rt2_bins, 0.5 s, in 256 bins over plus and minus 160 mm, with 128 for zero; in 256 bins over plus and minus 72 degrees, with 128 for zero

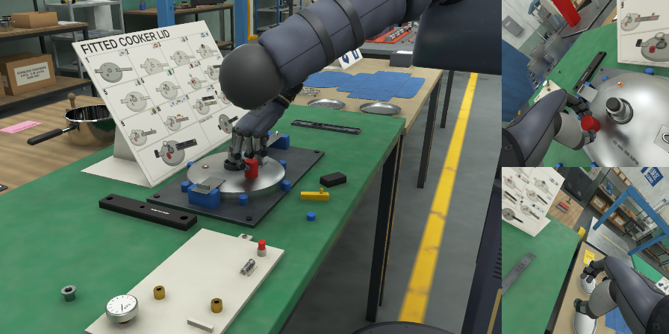R 419 -436 312, 0 0 -100, 100 0 0, 40, tips 15 19 124, 24 75 125, 6 74 125, -10 40 66, -21 39 60. L 388 266 79, 0 1 -100, -32 -95 -1, 25, tips 15 -23 125, 24 -63 126, 6 -63 126, -10 -40 66, -21 -39 59. Camera -137 1005 457, 53 -75 -39, -82 -58 -1

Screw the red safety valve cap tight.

0 128 128 128 128 128 128 147 128 128 128 128 128 128 128 128 128 128 128 128 128 128 128 129 128 128 127 129 76 236 130 116 124 126 135 125 128 135 125 128 128 125 129 127 125
